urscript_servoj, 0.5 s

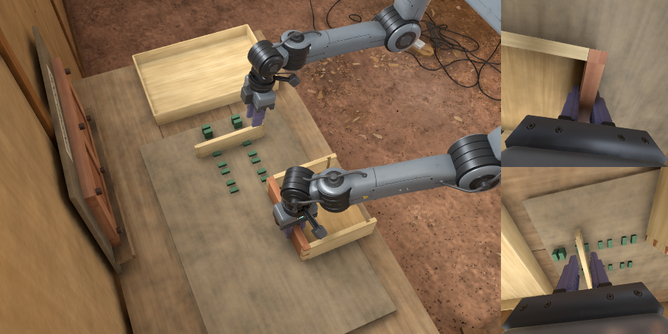R joints 7 -1 6 91 -12 -89 6, 503 -260 120, 15 1 -99, 0 100 1, 24. L joints 27 -7 -20 53 -17 -80 -53, 534 57 52, 0 1 -100, 100 -1 0, 22. Torso joints 699. Base. Camera 839 526 1180, -21 -51 -84, -92 39 -1
servoj([0.1206, -0.0135, 0.0971, 1.5878, -0.2086, -1.5592, 0.1124]) # right
rq_move(190) # right
servoj([0.4650, -0.1163, -0.3565, 0.9222, -0.2912, -1.3915, -0.9208]) # left
rq_move(195) # left
set_torso([0.699])
set_base([0.000, 0.000, 0.0000])

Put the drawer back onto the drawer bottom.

servoj([0.2723, 0.0075, 0.0894, 1.3596, -0.1948, -1.6295, 0.1072]) # right
servoj([0.4650, -0.1171, -0.3532, 0.9212, -0.2925, -1.3903, -0.9218]) # left
rq_move(255) # left
set_base([0.000, 0.000, 0.0001])
